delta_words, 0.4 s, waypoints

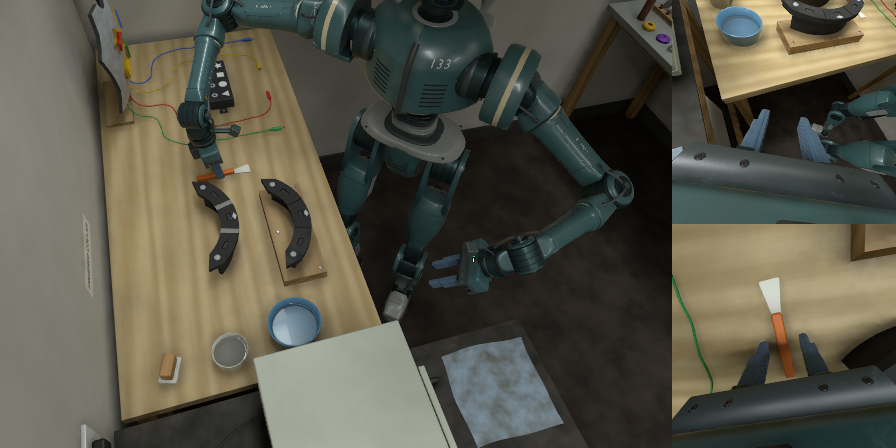R -262 1103 949, 16 99 6, 37 -1 -93, 42. L 291 1013 581, -69 70 17, 24 1 97, 40. Base. Camera 1139, 5 82 57, 100 -6 0

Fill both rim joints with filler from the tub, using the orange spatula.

R right 4 down 23 away 6 tipaway 0 close 8 L right 0 tipaway 0 B500500501
